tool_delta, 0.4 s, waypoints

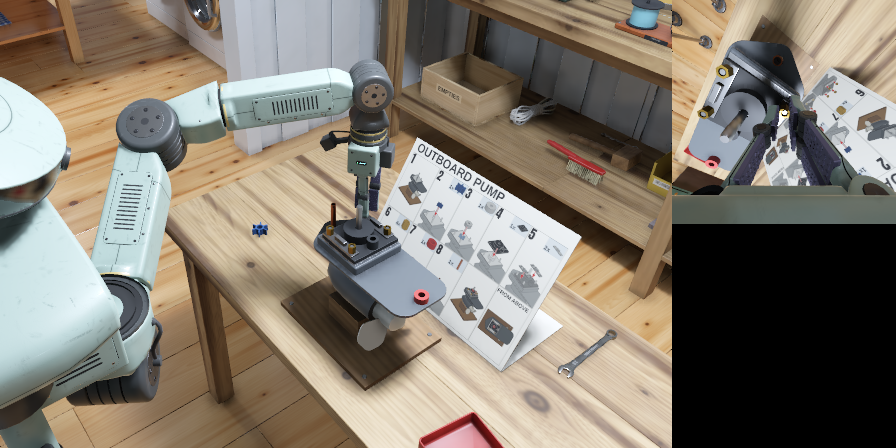R 58 746 975, 0 100 -1, 28 1 96, 12. Base. Camera 1008, 0 63 78, 100 0 0

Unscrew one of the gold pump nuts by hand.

R500501500499501506510 B500500500
